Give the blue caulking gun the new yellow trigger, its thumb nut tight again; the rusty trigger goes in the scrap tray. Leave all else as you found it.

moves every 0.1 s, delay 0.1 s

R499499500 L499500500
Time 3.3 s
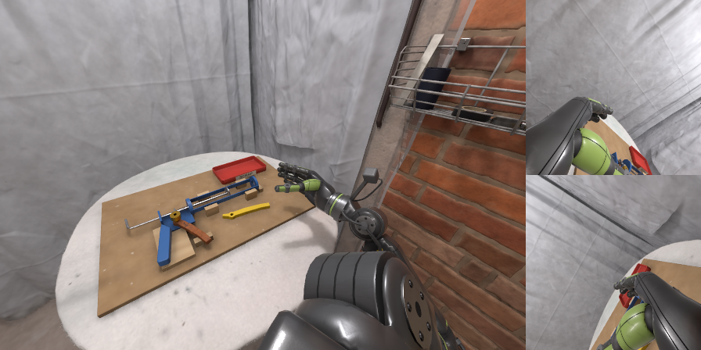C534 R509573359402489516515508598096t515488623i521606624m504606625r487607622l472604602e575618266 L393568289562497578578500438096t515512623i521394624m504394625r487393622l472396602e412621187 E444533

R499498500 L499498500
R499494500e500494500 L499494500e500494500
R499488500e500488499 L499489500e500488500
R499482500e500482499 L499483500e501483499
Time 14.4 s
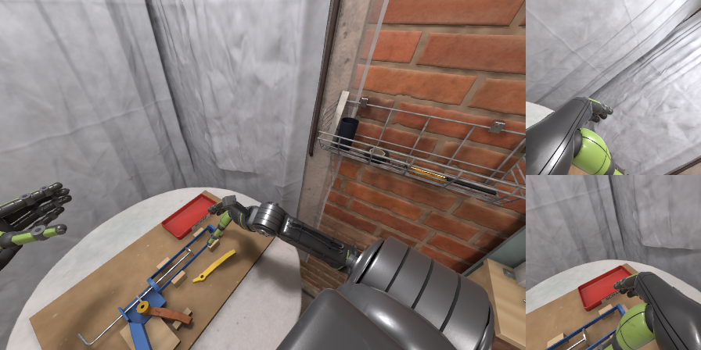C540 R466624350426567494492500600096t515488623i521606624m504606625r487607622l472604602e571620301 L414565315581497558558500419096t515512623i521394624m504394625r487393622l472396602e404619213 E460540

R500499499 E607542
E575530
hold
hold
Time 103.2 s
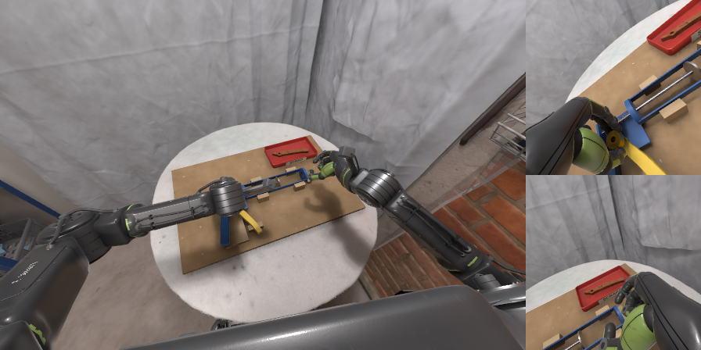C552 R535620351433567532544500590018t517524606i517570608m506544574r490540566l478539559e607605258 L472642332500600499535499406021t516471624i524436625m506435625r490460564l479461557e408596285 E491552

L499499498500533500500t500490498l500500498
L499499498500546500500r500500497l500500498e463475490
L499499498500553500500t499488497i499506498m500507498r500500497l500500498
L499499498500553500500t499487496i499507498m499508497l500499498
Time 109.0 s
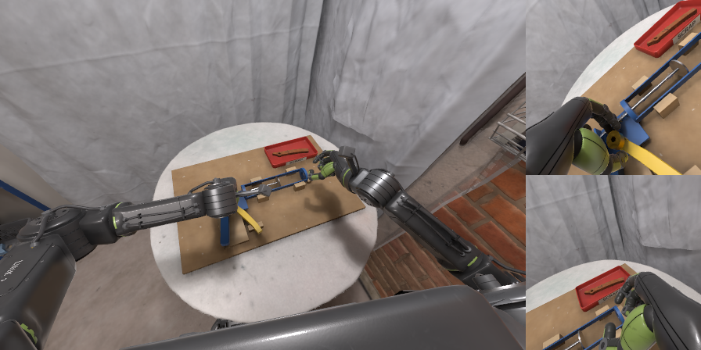C552 R535620351433567532544500590018t517524606i517570608m506544574r490540566l478539559e607605258 L472642332501600500521500402032t515477624i524430625m507430625r490460566l479461559e405593286 E491552

hold
hold
hold
hold
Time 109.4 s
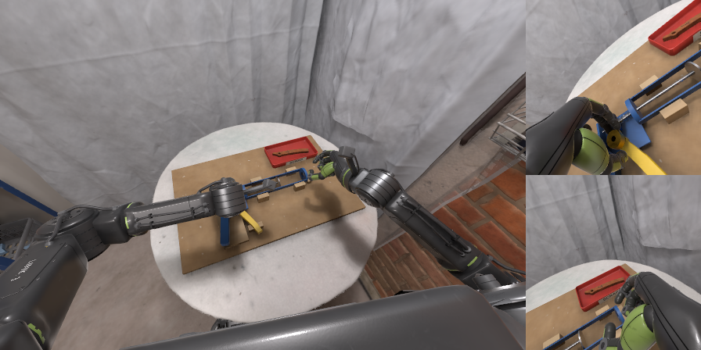C552 R535620351433567532544500590018t517524606i517570608m506544574r490540566l478539559e607605258 L472642331500600500536500407032t515477624i524430625m507430625r490460566l479461559e408595286 E491552

hold
hold
L499499500
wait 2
Lt500499500m500501500
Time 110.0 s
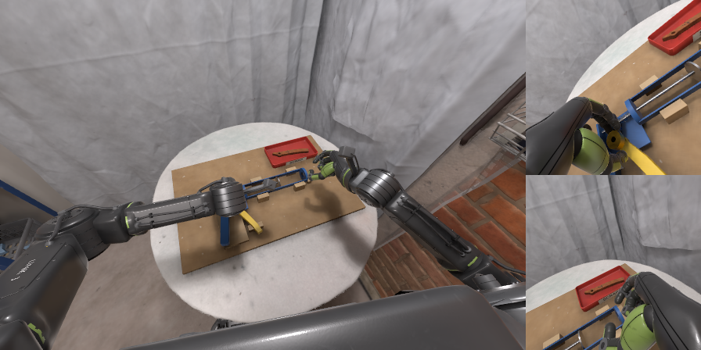C552 R535620351433567532544500590018t517524606i517570608m506544574r490540566l478539559e607605258 L472642332500600500536500407032t515477624i524430625m507430625r490460566l479461559e408595286 E491552

Lt500495500i500504500m500505500
hold
Lt500496500m500505500
Lt500496500i500504500m500502500
Lt499500500i500499501
Lt500495499i499501500m499503499
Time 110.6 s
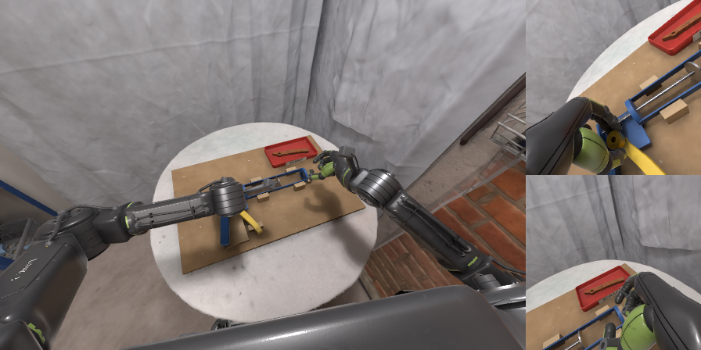C552 R535620351433567532544500590018t517524606i517570608m506544574r490540566l478539559e607605258 L472642332500600500536500407023t515473625i524435625m507434626r490460566l479461559e408595286 E491552

Lt501491498i499503499m499505498r500500497l500500497
Lt501490498
L499499499500505500500t501490497m500506498l501500497
L499499499500512500500t501490497i499503499m500506498r500500497l501499498
L499499499500526500500t500489497i499505499m500507498l501499498e477486494
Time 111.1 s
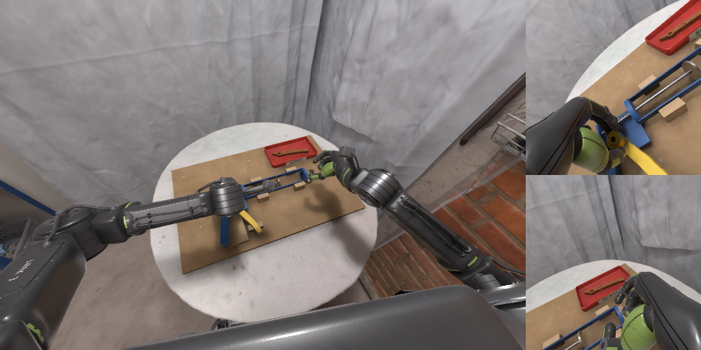C552 R535620351433567532544500590018t517524606i517570608m506544574r490540566l478539559e607605258 L472642332499600500531500405021t516471624i524435625m506435625r490460563l479461556e407594286 E491552

L500499498500542500500r500500497l500500498
L499499498500551500500r500499497l500500498e463472489
R499499499 L499499498500554499500t499487496i500506498m500508497l500500498
L499499497500552499500t500486496i499507498r500499497l500499498
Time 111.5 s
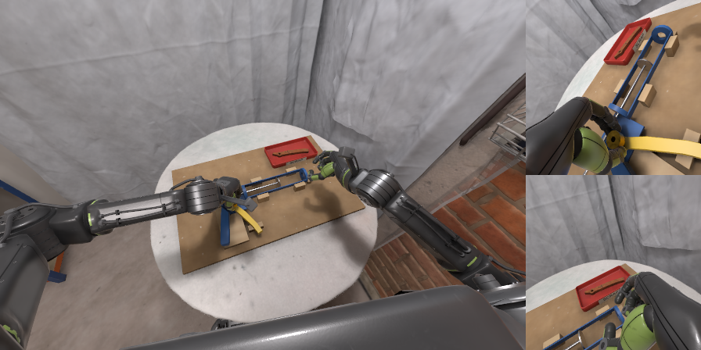C552 R535621351433567532544500590018t517524606i517570608m506544574r490540566l478539559e607605258 L472642332499600500470499405020t516471624i523436625m506435625r490459559l479460554e395586283 E491552

L500499497500548499500t500484496m500510497l500499498e486464504
L500499498500542500500i499507498r500499498
L499499499500535500500t500484495l500499499
L499499500500532500500t500487496i500506499m500508497r500499499
